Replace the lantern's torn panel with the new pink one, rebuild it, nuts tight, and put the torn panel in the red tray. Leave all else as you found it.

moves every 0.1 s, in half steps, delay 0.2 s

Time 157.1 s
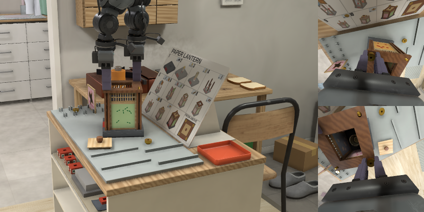C518 R456603620500600500498500400022e496505565 L480603650500600499497499400022e440484690

R500500500500616500500e499504498 L500500500502618499500e503496496
R500500500500616500500e501498502 L501500502500616500500e501498497
R500500500500618500500e499504498 L501500502500616500500e498502501
R500500500500618500500e500500500 L500500500500618500500e502498499
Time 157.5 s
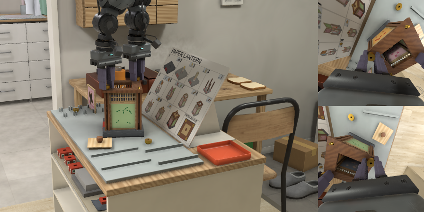C518 R456603620500600500421500439022e496506565 L480603650500600500421500439022e440484689

R500500500500614500500e499502498 L500500500502614499500e501498497
R500500500500598500500e501496502 L500500500502598499500
R500500500500576500513 L501500502500576500513
R500500500500544500500e500502500 L501500502500544500500
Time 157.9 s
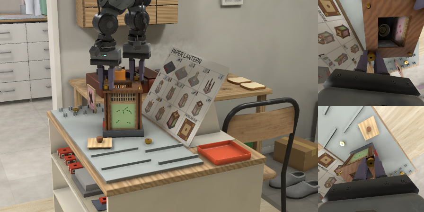C518 R456603620500600500404500528022e496505565 L480603650500600500404500528022e441483689

L500500500
hold
hold
L500500500500500500500
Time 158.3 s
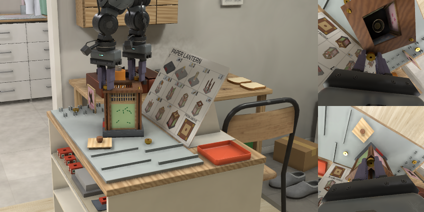C518 R456603620500600500411500546022e496506565 L480603650500600500411500546035e441482688

hold
hold
R500500500500494500500 L500500500500494500500
R500500500500470500500 L500500500500470500500
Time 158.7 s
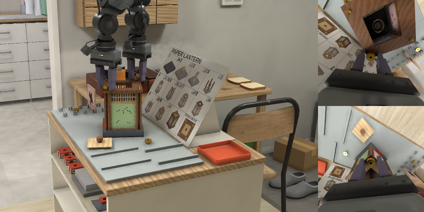C518 R456603620500600500411500546035e496506565 L480603650500600500411500546035e441482688

R500500500500440500500 L500500500500440500500
R500500500500412500500 L500500500500410500500
R501500502500392500500e504464521 L500500500500392500500
R500500500500384500500 L500500500500386500500
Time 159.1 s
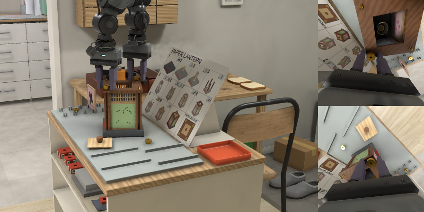C518 R456603620500600500401500515035e496504566 L480603650500600500401500515035e440484689

R500500500500384500500 L500500500500384500500
R500500500500384500500e499462525 L500502500500384500500
R500500500500384500500 L500500500500384500500
R500498500500382500500e496458527 L500500500500382500500
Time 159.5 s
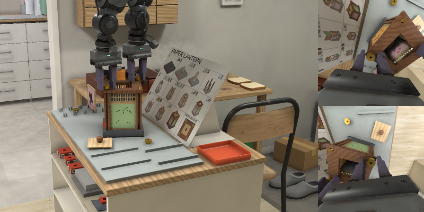C518 R456603620500600500424500434035e497497571 L480603650500600500425500434035e436491693

R499498498500384500500 L498500501500384500500
R500500500500384500500e490458530 L500500500500384500500
R500500500500384500500e491470522 L500500500501384502500
R500500500500384500500e497486508 L500500500501384502500
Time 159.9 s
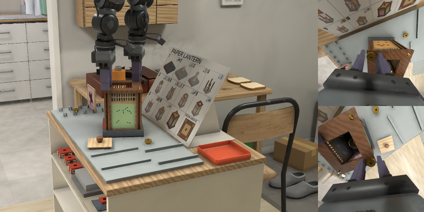C518 R456603620500600500515500401035e495486578 L480603650500600499515499401035e431501695

R500500500500384500500e500500500 L500500500502384499500
R500500500500382500500e501504497 L500502500502382499500
R500500500500384500500e499494503 L500500500500384500500e497508499
R500500500500384500500e499494503 L500500500500384500500e503496501
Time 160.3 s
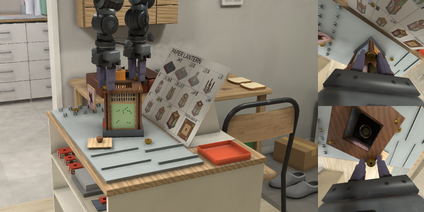C518 R456603620500600500580500440035e495484580 L480603650500600500580500440035e429506695

R500500500500384500500e502500499 L500500500500384500500e500498500
R500500500500384500500e500498500 L499500498500384500500e502498499
R500500500500384500500e500498500 L500500500500384500500e500502500
R500500500500382500500e501502497 L500500500500382500500e500498500
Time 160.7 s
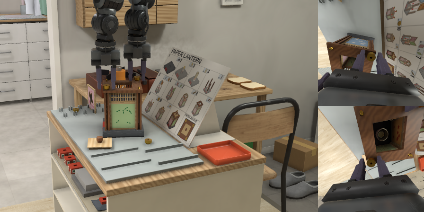C518 R456603620500600500594500534035e494483580 L480603650500600500594500535035e429507695

R500500500500382500500e502500499 L500500500500382500500e499502498
R502500499500384500500e498498501 L502500499500384500500e500500500
R500500500500386500500e496488509 L499500498500388500500e501496502
R498498501500402500500e498494505 L500498500500402500500e501496502
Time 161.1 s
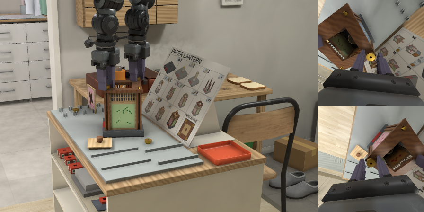C518 R456603620500600500542500591035e494483580 L480603650500600500542500591035e429507695

R501498502500424500465 L500500500500422500465
R499500498500458500500 L500500500500456500500
R500500500500486500500 L500500500
hold
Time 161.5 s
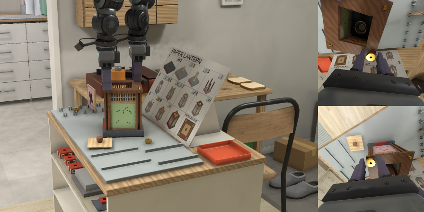C518 R456602620500600500476500597035e494481582 L480603650500600500476500597035e428508694

hold
hold
hold
hold
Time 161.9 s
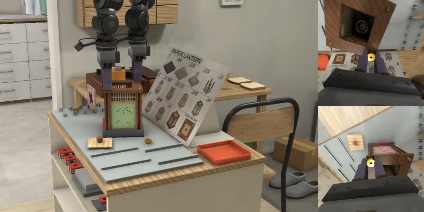C518 R456602620500600500475500597022e494481582 L480603650500600500475500597023e428508694

R500500500500530500500 L500500500500530500500
R500500500500564500500 L500500500500564500500
R500500500500590500500 L500500500500590500500e513474500
R500500500500608500500 L500500500500608500500
R500500500500616500500 L500500500500616500500
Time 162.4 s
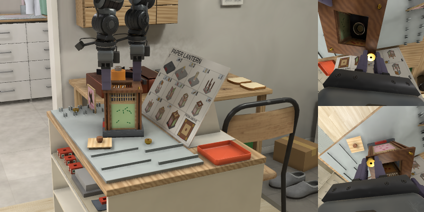C518 R456602620500600500499500600022e494483580 L480603650500600500499500600022e429506695

R500500500500616500500 L500502500500616500500e518468495
R500502500500616500500 L500502500500616500500
R500502500500616500500 L500502500500618500500
R500502500500616500500 L497502499500618500500
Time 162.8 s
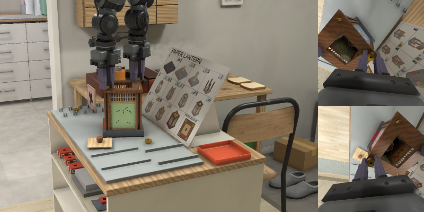C518 R456602620500600500581500558022e497494572 L480603650500600500581500559022e433498694

R500502500500618500500 L497502499500616500500e518464491
R500502500500618500500 L498502501500616500500
R499502498500616500500 L500502500501616502500
R499500498500616500500e497522486 L500502500503616501500
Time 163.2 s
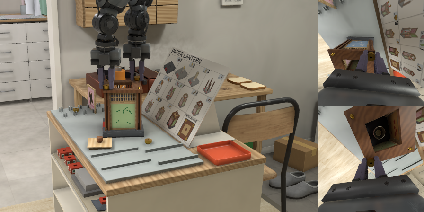C518 R456603620500600500596500473022e496503567 L480603650500600500597499474022e437490693

R498500501500616500500e499508494 L498502501502616499500
R498502501500616500500e499498503 L498502501500618500500e513480489
R498502501500616500500e500502500 L498502501500618500500e504496496
R498502501500616500500e500500500 L500502500502616499500e500506500
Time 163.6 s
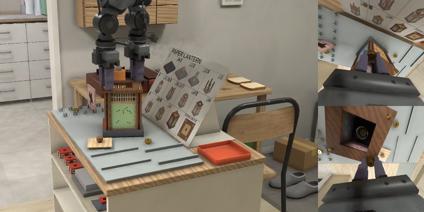C518 R456603620500600500550500414022e496506565 L480603650500600500551500414022e439485690

R500502500500618500500e499504498 L500502500502616499500e501502497
R500502500500618500500e500498500 L501502502502616499500e503498496
R500502500502616499500e500504496 L501502502502616499500e501500497
R500502500500616500500e500502500 L501502502502616499500e498506501
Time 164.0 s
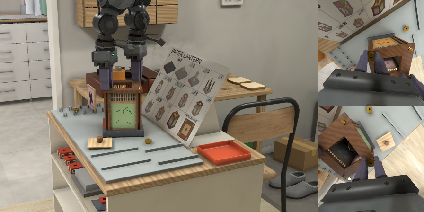C518 R456603620500600500465500406022e496506565 L480603650500600500465500406022e440484689

R500502500500618500500e500502500 L500502500502618499500e500502500
R500502500500616500500e500500500 L500502500500618500500e503498496
R500502500500614500500e499498503 L500502500500612500500
R500502500500598500500e499496503 L500502500500598500500e504494496
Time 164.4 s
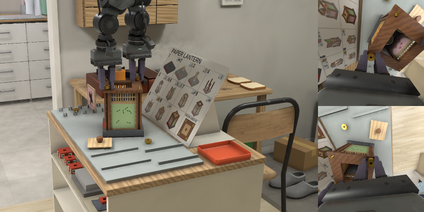C518 R456603620500600500402500479022e496506565 L480603650500600500402500479022e440484689

R500502500500576500513 L500502500500578500513
R500502500500544500500 L500502500500544500500
hold
hold
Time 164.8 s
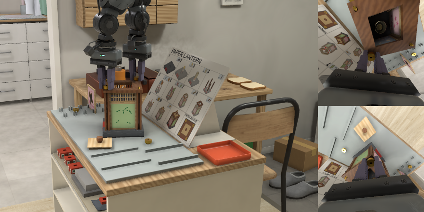C518 R456603620499600500410500544022e496507565 L480603650500600500410500544022e441482688

hold
hold
R500500500500496500500 L502500499500494500500
R500500500500470500500 L500500500500470500500
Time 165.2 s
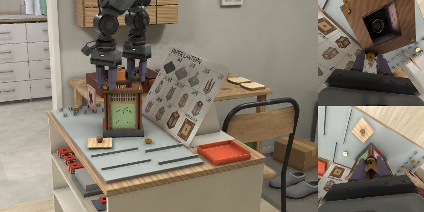C518 R456603620499600500411500546035e496507564 L480603650499600500411500546035e441482688

R500500500500438500500e504478513 L500500500500438500500
R498498501502410499500 L500500500502410499500
R500498500502392499500 L500500500502392499500
R500500500500386500500e503462523 L500500500500386500500
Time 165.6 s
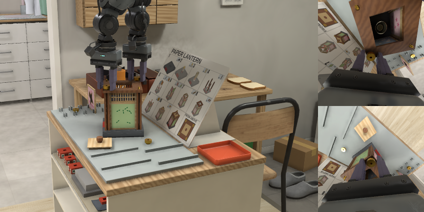C518 R456603620500600500401500515035e497503567 L480603650500600500401500515035e439486690

R500500500500384500500 L501500502500384500500
R500500500500384500500 L500500500500384500500
R501500497500384500500e496464527 L500500500500384500500
R500500500500382500500 L500500500502384499500
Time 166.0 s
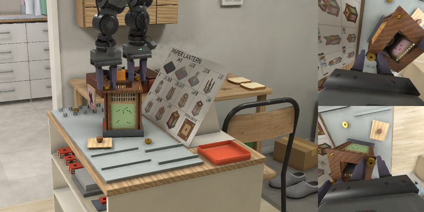C518 R456603620500600500418500443035e497497570 L480603650500600500418500443035e436492692

R500500500500382500500e494458528 L500500500502384499500
R500500500500384500500 L500502500500384500500
R501498502500384500500 L500500500500384500500
R500498500500384500500e494482514 L500500500500382500500
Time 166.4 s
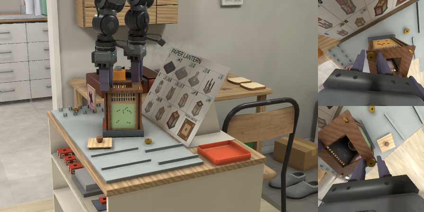C518 R456603619500600500504500400035e495486578 L480603650500600500504500400035e432501694

R500500500500384500500e502496499 L500500500500382500500
R500500500500384500500e501502497 L500500500500384500500e488524499
R500500500500384500500e500498500 L500500500502384499500e497506499
R500500500500384500500e502500499 L500500500500384500500e502498499
